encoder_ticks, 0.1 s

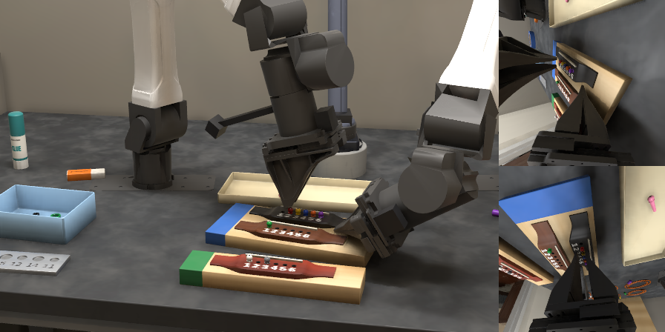R joints 49 0 121 44 84 -21, 247 -86 50, 10 26 -96, -94 34 0, 13. L joints 31 30 109 26 35 19, 293 -15 26, -29 -78 -55, 19 52 -83, 0. Camera 1317 -111 477, -94 -2 -34, -2 100 -1
2601,2042,3423,2554,3006,1815,13,2405,2385,3285,2340,2449,2269,0

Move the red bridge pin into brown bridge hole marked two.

2606,2041,3423,2550,3008,1821,13,2405,2385,3285,2340,2449,2269,0
